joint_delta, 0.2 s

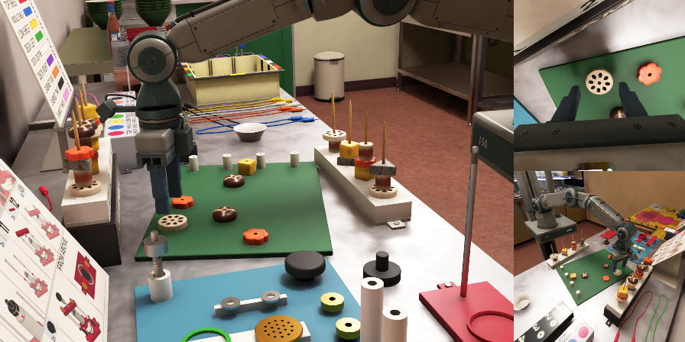R joints -12 69 -13 41 13 72 18, 763 94 59, -1 0 -100, -26 -97 0, 56. Torso joints 489. Base. Camera 690 975 422, -7 -93 -35, -99 10 -5

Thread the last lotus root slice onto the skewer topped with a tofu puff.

R499503501510500487499497 B500500500
